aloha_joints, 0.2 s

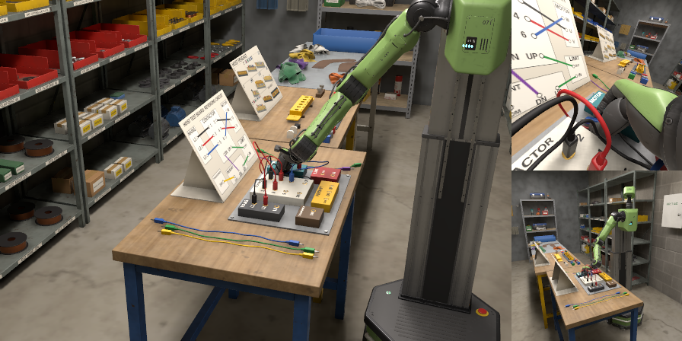R joints -6 38 61 -95 158, 184 -600 830, -7 -42 -91, -93 -30 21, 3, tips 15 34 124, 16 59 124, 7 44 74, -10 40 66. Torso joints 858. Base. Camera 2037 -8 1676, -86 -31 -40, -35 94 1
[-0.107, 0.658, 1.071, -1.653, 2.754, 0.03, 0.015, 0.034, 0.124, 0.016, 0.059, 0.124, 0.007, 0.044, 0.074, -0.010, 0.040, 0.066, 0.858, 0.000, 0.000, 0.000]

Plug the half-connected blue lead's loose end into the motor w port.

[-0.104, 0.656, 1.050, -1.632, 2.755, 0.20, 0.015, 0.024, 0.125, 0.013, 0.073, 0.126, 0.007, 0.044, 0.074, -0.010, 0.041, 0.066, 0.858, 0.000, 0.000, 0.000]
